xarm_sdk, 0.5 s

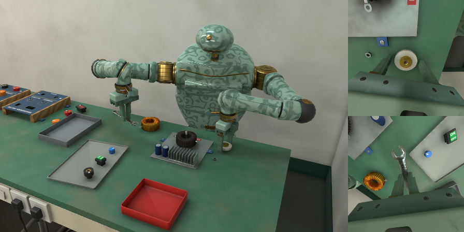R 499 -353 131, 0 0 -100, 77 -63 0, 13. L 472 69 23, 0 0 -100, -87 50 0, 72. Base. Camera 1553 11 694, -88 -13 -45, -15 99 0
right.set_servo_cartesian([499.3, -353.3, 131.1, 179.9, 0.1, 50.7])
right.set_gripper_position(103)
left.set_servo_cartesian([471.6, 69.4, 22.8, 179.9, -0.3, -119.9])
left.set_gripper_position(558)
base.move(0.0, 0.0, 0.0)

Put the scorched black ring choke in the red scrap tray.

right.set_servo_cartesian([499.2, -353.3, 131.4, 179.9, 0.1, 50.7])
right.set_gripper_position(0)
left.set_servo_cartesian([473.1, 40.6, 95.9, 180.0, -0.3, -119.9])
left.set_gripper_position(640)
base.move(0.0, 0.1, 0.0)
